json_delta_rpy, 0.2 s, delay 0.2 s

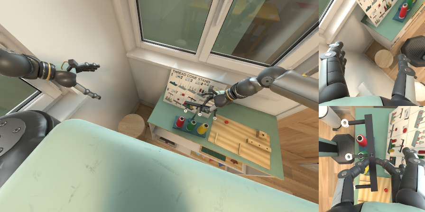R 516 -132 283, 0 44 -90, 100 3 1, 12, tips 0 -15 144, 23 78 145, 0 15 146, -23 78 145. L 354 422 463, 56 -36 -75, -80 -49 -36, 126, tips 0 76 145, 23 -74 147, 0 -74 147, -23 -74 147. Base. Camera 117 23 837, 48 16 -86, 32 -95 0

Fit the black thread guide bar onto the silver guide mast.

{"right": {"position": {"x": 0.1, "y": 0.5, "z": 0.1}, "grip": 0.00}}
